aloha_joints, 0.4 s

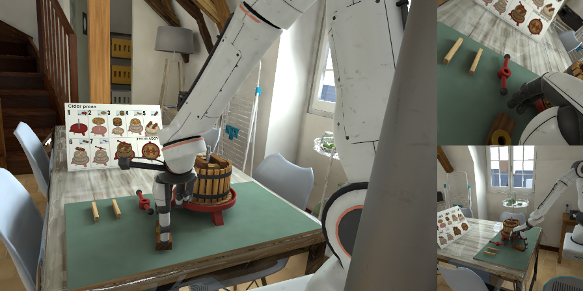R joints -27 11 135 -90 26 109, 523 164 63, 1 0 -100, 98 -19 1, 122, tips 21 -6 177, 33 138 178, 9 138 178, -14 57 94, -31 56 84. Torso joints 461. Base. Camera -160 338 463, 88 -40 -25, -39 -92 9
[-0.480, 0.187, 2.364, -1.576, 0.455, 1.902, 0.90, 0.021, -0.006, 0.177, 0.033, 0.138, 0.178, 0.009, 0.138, 0.178, -0.014, 0.057, 0.094, -0.031, 0.056, 0.084, 0.461, 0.000, 0.000, 0.000]

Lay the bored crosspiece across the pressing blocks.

[-0.479, 0.260, 2.364, -1.757, 0.453, 2.098, 0.90, 0.021, -0.006, 0.177, 0.033, 0.138, 0.178, 0.009, 0.138, 0.178, -0.015, 0.057, 0.094, -0.030, 0.055, 0.084, 0.461, 0.000, 0.000, 0.000]
